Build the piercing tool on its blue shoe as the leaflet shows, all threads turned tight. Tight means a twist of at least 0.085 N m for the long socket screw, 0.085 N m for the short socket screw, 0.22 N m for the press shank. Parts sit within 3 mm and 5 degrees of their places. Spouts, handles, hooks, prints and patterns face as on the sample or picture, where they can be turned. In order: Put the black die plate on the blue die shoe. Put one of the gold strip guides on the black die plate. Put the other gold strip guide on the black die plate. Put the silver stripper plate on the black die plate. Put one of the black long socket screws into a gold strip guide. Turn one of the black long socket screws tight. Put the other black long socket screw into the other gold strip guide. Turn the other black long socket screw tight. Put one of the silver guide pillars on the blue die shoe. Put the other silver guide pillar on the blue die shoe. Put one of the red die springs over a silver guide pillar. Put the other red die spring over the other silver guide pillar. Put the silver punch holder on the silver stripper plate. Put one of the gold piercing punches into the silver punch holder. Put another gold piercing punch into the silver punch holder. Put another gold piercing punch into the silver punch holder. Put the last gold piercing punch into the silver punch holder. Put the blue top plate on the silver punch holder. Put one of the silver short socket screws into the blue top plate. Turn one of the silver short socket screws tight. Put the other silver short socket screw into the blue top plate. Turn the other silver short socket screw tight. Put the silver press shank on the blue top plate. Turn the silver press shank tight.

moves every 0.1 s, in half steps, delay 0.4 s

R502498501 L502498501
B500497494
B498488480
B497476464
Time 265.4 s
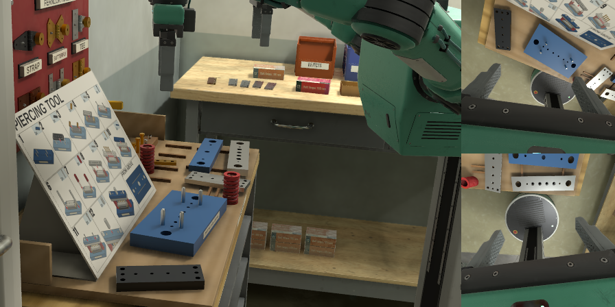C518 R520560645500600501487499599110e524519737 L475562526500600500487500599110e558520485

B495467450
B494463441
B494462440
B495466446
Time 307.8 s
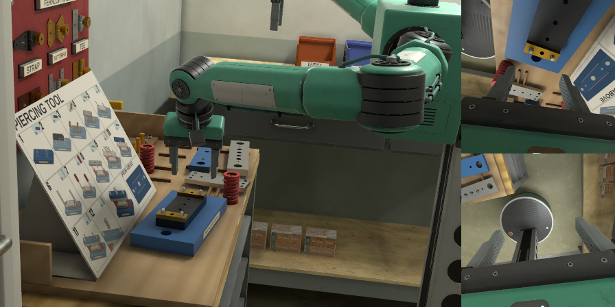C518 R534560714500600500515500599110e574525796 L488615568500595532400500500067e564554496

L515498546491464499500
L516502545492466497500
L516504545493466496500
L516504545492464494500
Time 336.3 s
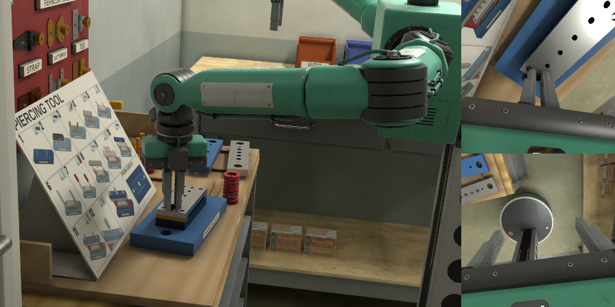C518 R534560714500600500515500599110e574525796 L480621533501600500599499511008e564552496

L502498501500602500500e496496502
L502498501502602501500
L502500501502602501500
L502500501500602500500
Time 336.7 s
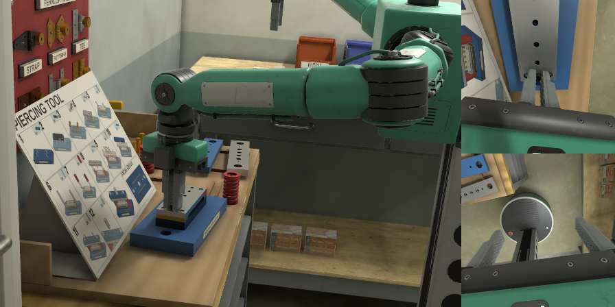C518 R534560714500600500515500599110e574525796 L480621533501600500579499438008e564552496

L502500501500602500500
L502500501502602501500e495494504
L501498503500602500500
L501498503500602500500
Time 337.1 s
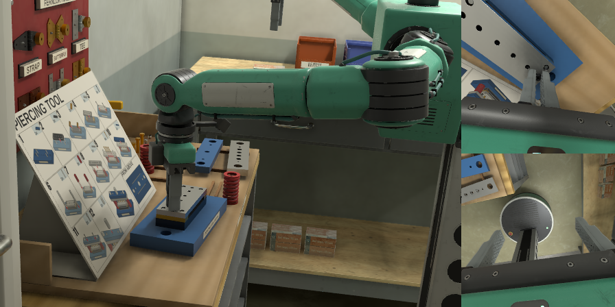C518 R534560714500600500515500599110e574525796 L480621533501600500512500401008e564552496

L501500503502602501500
L501498503502602501500
L501498503502602501500
L502498504502602501500e496496502
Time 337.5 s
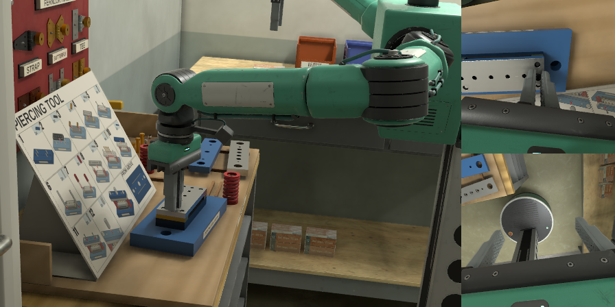C518 R534560714500600500515500599110e574525796 L480622533501600500439500421008e564552496

L502500504500602500500
L502500504500602500500
L502500504500602500500
L502500504501604498500
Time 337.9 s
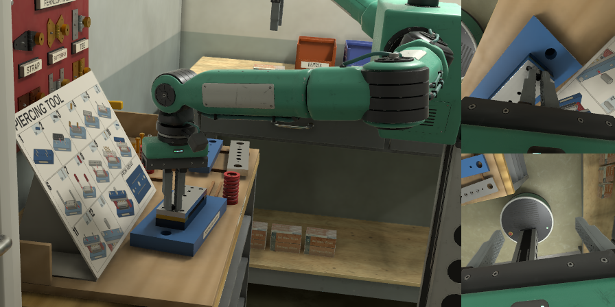C518 R534560714500600500515500599110e574525796 L480622532500600500401500487008e565552496

L502498504501602498500e492492504
L503498502500602500500
L503498502500598500500
L503498502500582500500
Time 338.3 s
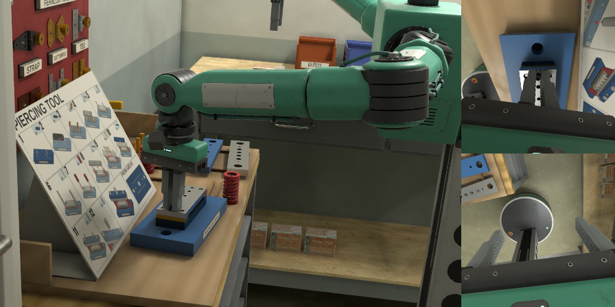C518 R534560714500600500515500599110e574525796 L480622533500600500421500561008e565553496

L503498502500560500510
L503498502500528500507
L503498502500498500500
L502498501500482500500
